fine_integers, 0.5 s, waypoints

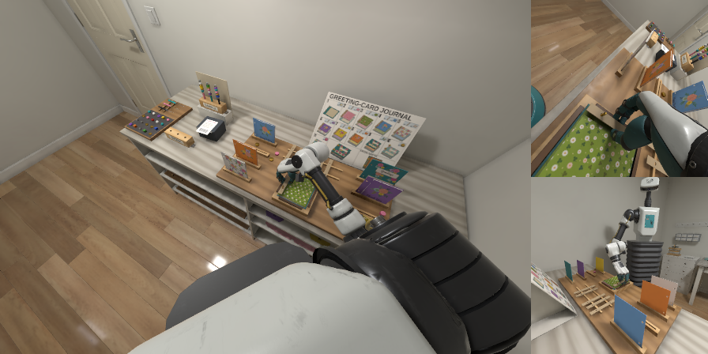R 412 -303 74, -9 -7 -99, 78 61 -12, 13, tips 15 33 124, 23 61 125, 6 60 124, -10 43 56, -22 41 51. Base. Head -25 55. Camera 56 -35 733, 52 -24 -82, -42 -91 0
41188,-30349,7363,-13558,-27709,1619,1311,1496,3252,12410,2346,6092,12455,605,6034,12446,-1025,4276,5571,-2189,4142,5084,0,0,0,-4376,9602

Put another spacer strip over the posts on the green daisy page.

41213,-30393,7094,-13569,-27719,1626,0,1645,4837,11907,2247,5438,12295,570,5317,12130,-1058,4223,5604,-2151,4140,5092,-1,4,3,-4373,9599
